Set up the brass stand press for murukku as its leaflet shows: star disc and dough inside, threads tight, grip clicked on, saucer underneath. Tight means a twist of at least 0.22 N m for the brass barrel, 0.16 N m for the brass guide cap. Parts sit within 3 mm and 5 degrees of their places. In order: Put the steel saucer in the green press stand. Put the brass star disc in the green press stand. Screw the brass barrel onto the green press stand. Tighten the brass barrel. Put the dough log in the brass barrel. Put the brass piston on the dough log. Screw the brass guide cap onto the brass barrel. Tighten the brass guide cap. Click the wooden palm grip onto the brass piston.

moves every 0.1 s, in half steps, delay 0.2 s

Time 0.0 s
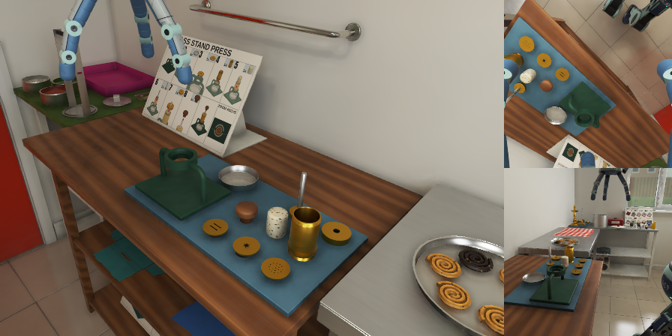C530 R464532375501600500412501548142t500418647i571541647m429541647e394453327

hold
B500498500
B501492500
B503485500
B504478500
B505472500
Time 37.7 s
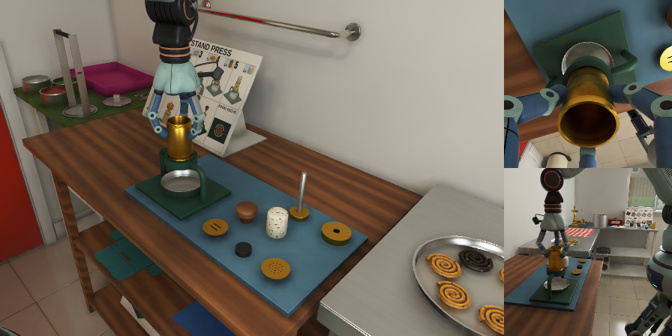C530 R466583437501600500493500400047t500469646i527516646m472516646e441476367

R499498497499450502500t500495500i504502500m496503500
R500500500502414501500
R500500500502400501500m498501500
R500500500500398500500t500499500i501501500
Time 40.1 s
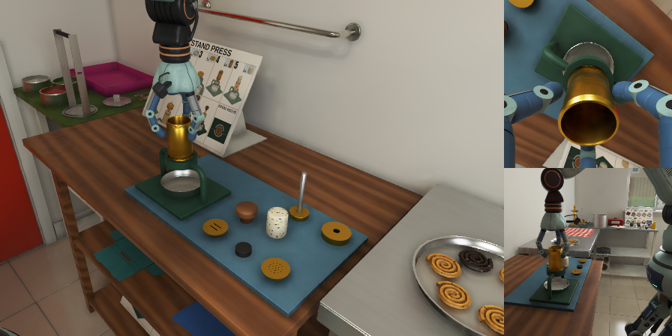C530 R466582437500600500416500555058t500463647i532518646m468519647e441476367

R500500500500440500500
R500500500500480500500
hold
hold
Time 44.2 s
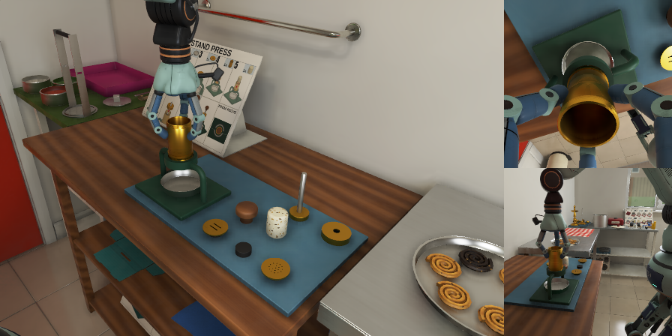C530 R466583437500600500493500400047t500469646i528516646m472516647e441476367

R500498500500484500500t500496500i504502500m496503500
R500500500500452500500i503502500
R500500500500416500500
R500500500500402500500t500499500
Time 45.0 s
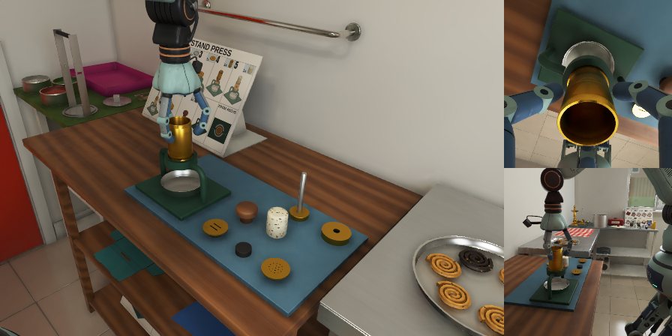C530 R466583437500600500572500430058t500463647i532518646m467518647e441476367

R500500500500398500500
R500500500500398500500
R500500500500396500500
R500500500500396500500
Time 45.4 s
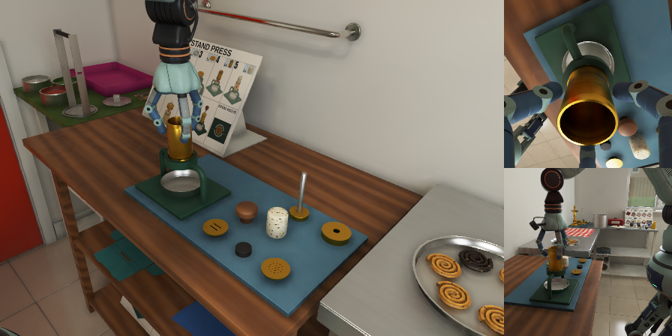C530 R466583437501600500599499510058t500463647i532518646m467518647e441476367

R500500500500396500500
R500500500499396502500
R500500500499398502500
R500500500500398500500
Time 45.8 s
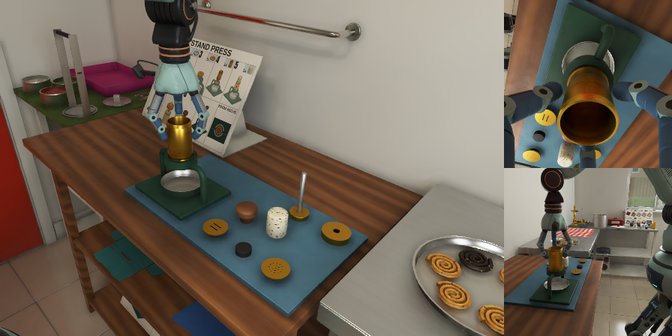C530 R466583437501600500570499571058t500463647i532518646m467518647e441476367

R500500500500398500500
R500500500500396500500
R500502500502396501500
R500500500502398501500
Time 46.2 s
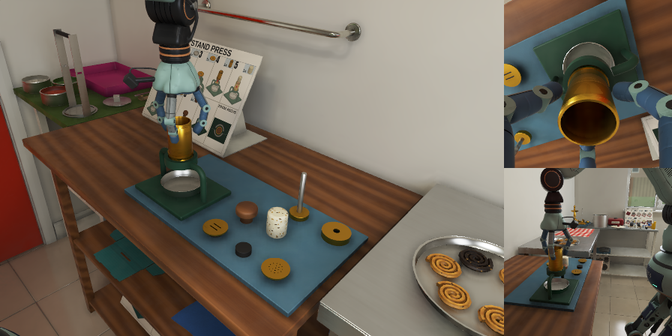C530 R466583437500600500490500599058t500463647i532518646m467518647e441476367

R500500500500398500500
R500500500500398500500
R500500500500398500500
R500500500500398500500
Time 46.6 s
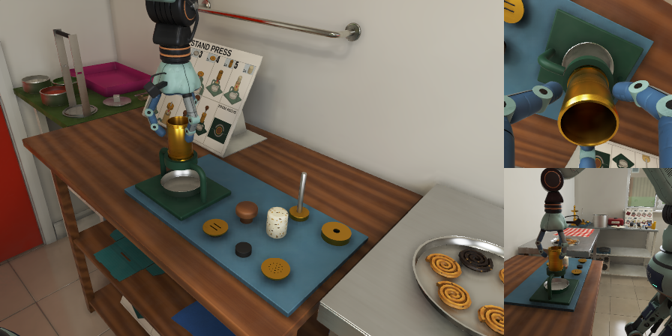C530 R466583437500600500429500571058t500463647i532518646m467518647e441476367

R500500500500398500500
R500500500500396500500
R500500500500396500500
R500500500500398500500
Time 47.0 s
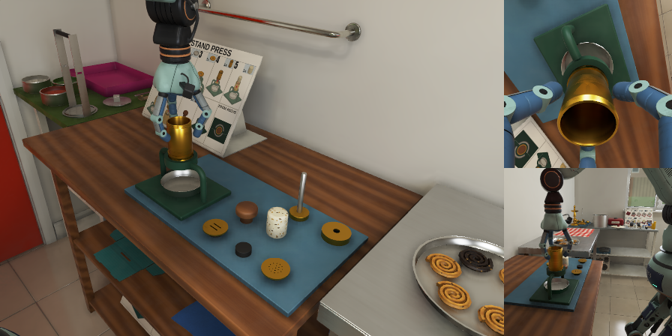C530 R466583437500600500400500500058t500463647i532518646m467518647e441476367

R500500500502406501500
R500500500502442501500
R500500500500480500500
hold
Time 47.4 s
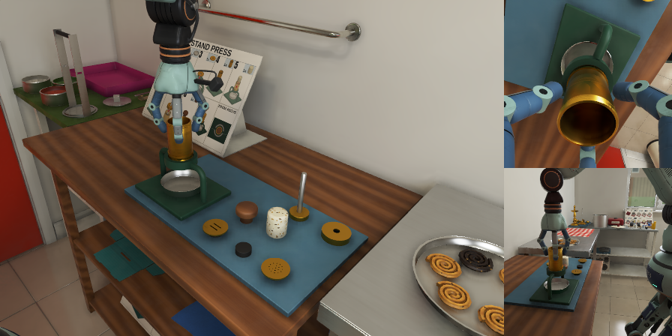C530 R466583437500600500424500435058t500463647i532518646m467518647e441476367

hold
R500500500500504500500t500505500i496498500m505498500
R500502500500506500500
Rt500505500i496498500m505498500
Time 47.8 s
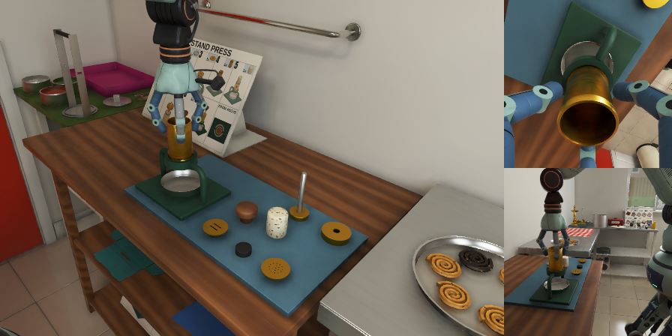C530 R466583437500600500426500432057t500463647i531518646m468518647e441476367

R500500500500508500500t500505500i496498500m505497500
R500500500501544498500t500502499i498499499m503498499
R500500500501584498500t500506498i492495497m508495497
R500500500500600500500t500510496i486492495m514491494
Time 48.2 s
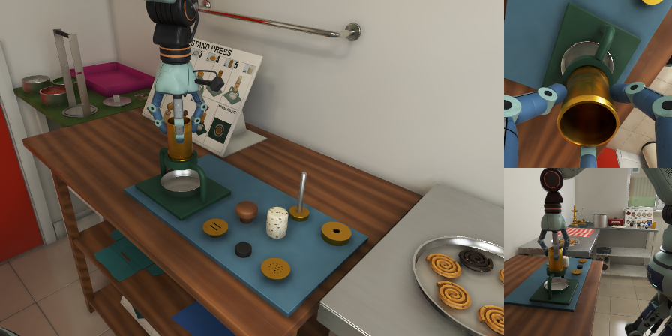C530 R466583437500600500421500439049t500468647i529516647m472517647e441476367

R500500500499604502500t500512496i484492494m515490494
R500500500500604500500
R500500500500606500500i485493495
R500498500500604500500
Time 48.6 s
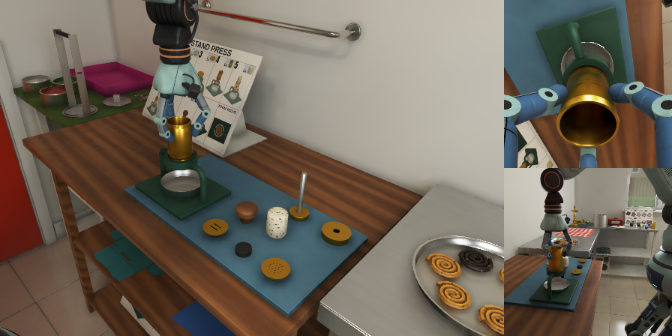C530 R466583437500600500400500509047t500469646i528515646m473516646e441476367

R500498500498604499500
R500500500498602499500
R500500500500604500500
R500498500500604500500
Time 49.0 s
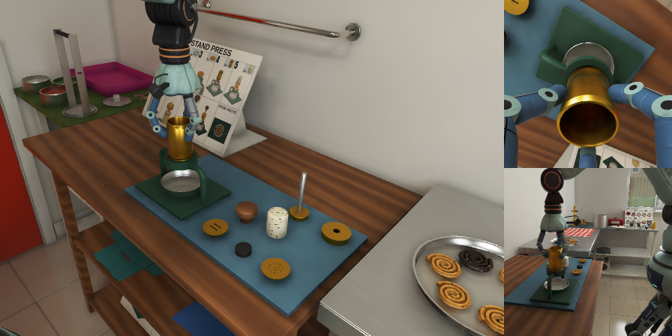C530 R466583437501600500436501577047t500469646i528516646m473516646e441476367

R500498500500604500500
R500498500500604500500
R501498498500604500500
R500498500500604500500
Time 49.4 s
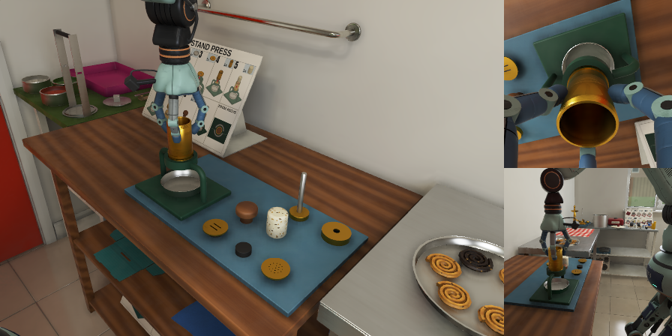C530 R466583437500600500510500600047t500468646i527516646m473516646e441476367

R500498500500604500500
R500498500500604500500
R500498500500604500500
R500498500500604500500
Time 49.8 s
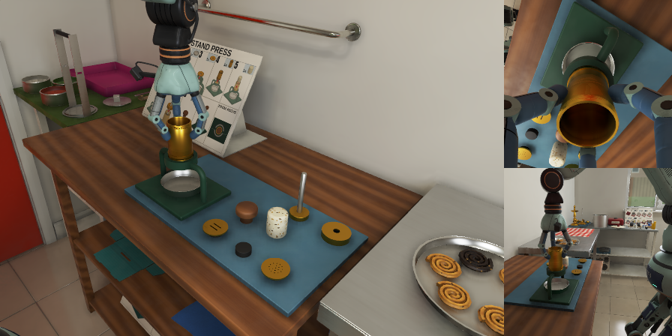C530 R466583437500600500577500563047t500468646i527515646m473516646e441476367

R500498500500602500500
R500498500498604499500
R500498500498604499500
R500498500500604500500
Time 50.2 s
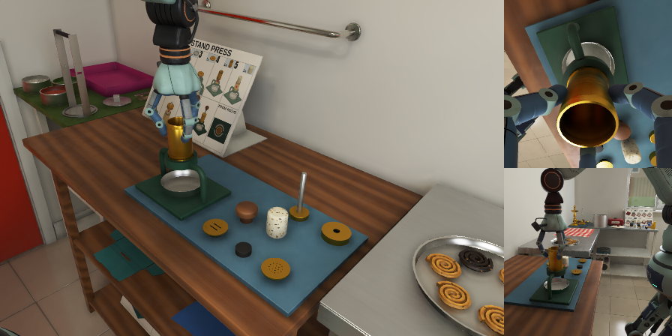C530 R466583437500600500599500490047t500468646i527515646m473516646e441476367

R500498500500596500500
R500498500500560500500i483495495
R500498500500524500500i482498495m511487495
Rm510483495
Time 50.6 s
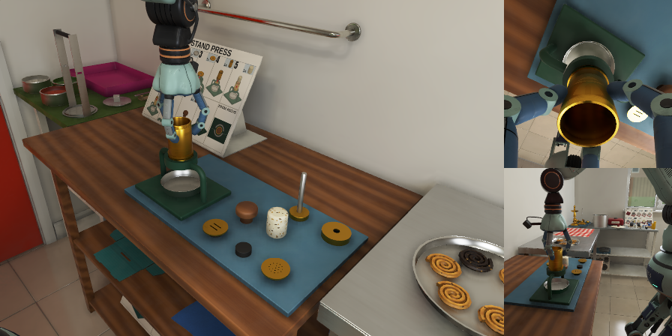C530 R466583437500600500568500427047t500468646i529512646m475520646e441476367

Ri482500495m509482495
R498498499500506500500
R498498499500534500500i482500495m508481494
R498498499500560500500
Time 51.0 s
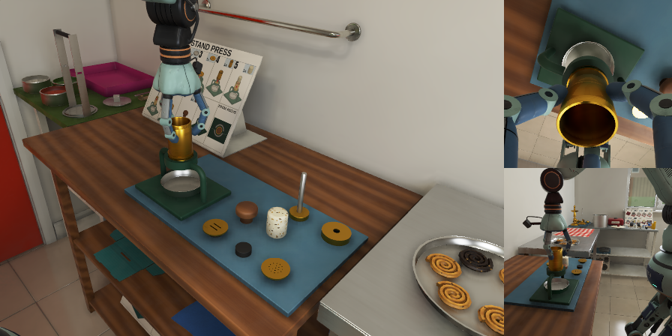C530 R466583437500600500565500424047t500468646i528513646m475520646e441476367

R498500499500546500500
Ri482501495m508480494
hold
Ri481503495
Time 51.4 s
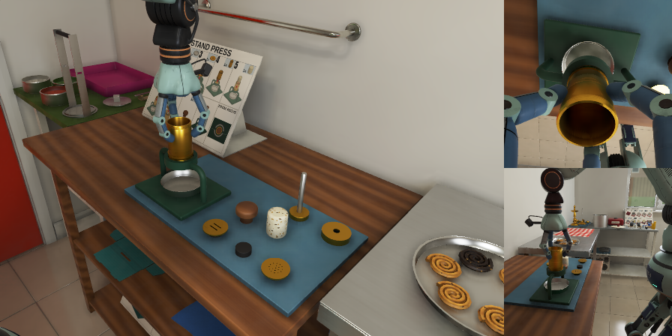C530 R466583437500600500541500409047t500468646i528513646m475520646e441476367

Rt500508498i487498496m510491496
R500498500t500503499i495500499m504499499
Rt500499500i501500500m501503500
Rt500496500i502502500m499505500
R501494498t500494500i503503500m497505500
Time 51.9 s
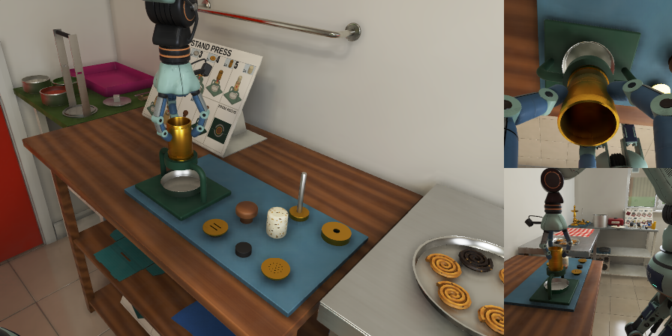C530 R466583437500600500540500409048t500468646i530513646m472516647e441476367

R501478498t500487500i509508500m489507500
R503458499t500491500i508508500m490504500
R510434495500498500500i505506500m493502500
R523424486500496500500m497500500
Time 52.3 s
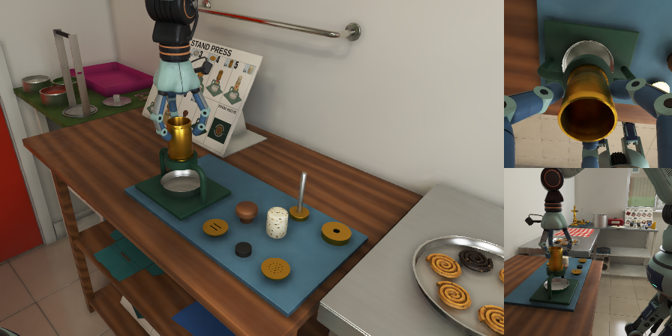C530 R466581437500600500540500408059t500462646i533516646m469521647e441475366

R549452467500490500500m499499500
R570494452500484500500
R579526448499484502500
R577544449498484499500
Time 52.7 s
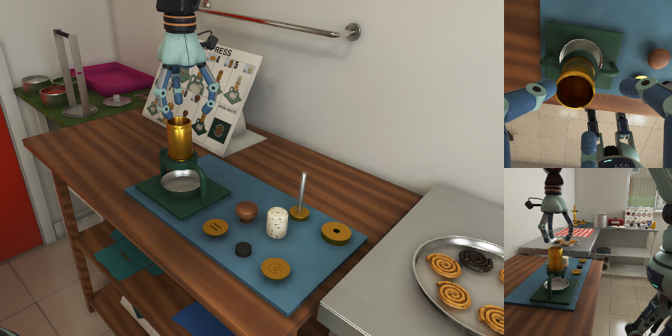C530 R471568433500600501543501410072t500456646i538522646m462523647e441471360

R574552450498484499500
R574550450500486500500
R575552448501486498500
R575552448501484498500
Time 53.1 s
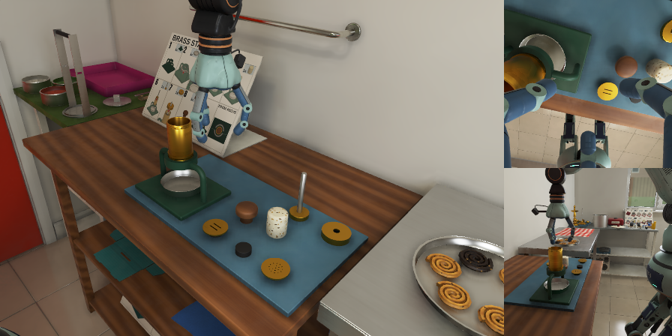C530 R489576422500600500554500416072t500456646i538522646m462522647e448472358

R571550450500484500500
R570552452498486499500
R570554452499486497500
R563552457501486498500
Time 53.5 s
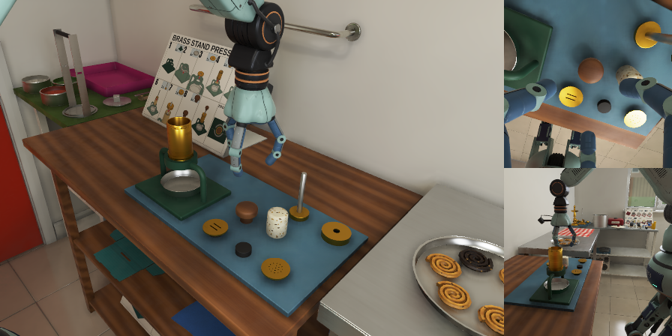C530 R505587411499600500564501423072t500456646i538522646m462522647e458476358

R544544471501490498500
R524534484
R509520494
hold
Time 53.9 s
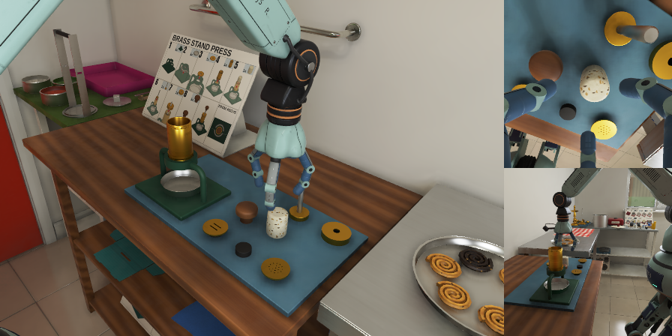C530 R518598402500600500571501429072t500456646i538522646m462522647e467483358

hold
R500500500
R500502500t500505500i496498500m504497500
R500508500
R500518500i496498500m504497500
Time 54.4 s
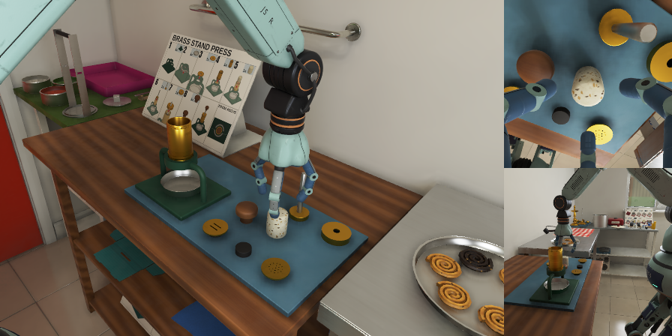C530 R519601401500600500571500430072t500456646i538522646m462522647e468484358

R500526500t500504500i496498500m505498500
R498528499t500504500i496498500m505498500
R498526499t500504500i496498500m505498500
R500522500t500504500i496498500m505497500
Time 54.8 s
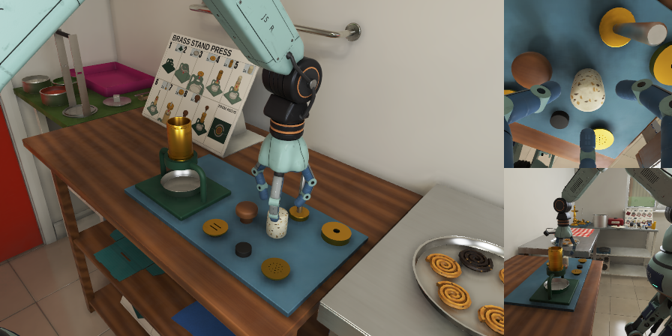C530 R520605401500600500571500429062t500461646i534520646m466519647e469486359

R500516500t500504500i496498500m505497500
R500510500t500504500i496498500m505497500
Rt500504500i496498500m505497500
Rt500504500i496498500m505497500
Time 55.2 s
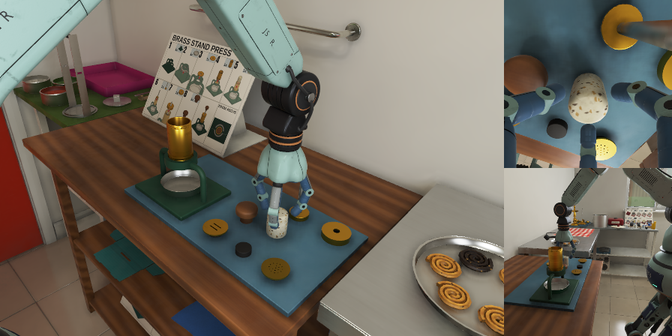C530 R519610401500600500571500429049t500467646i529517646m473516647e471488361

Rt500504500i496498500m505497500
Rt500504500i496498500m505497500
Rt500504500i496497500m505497499
Rt500499500i500499500m501499499
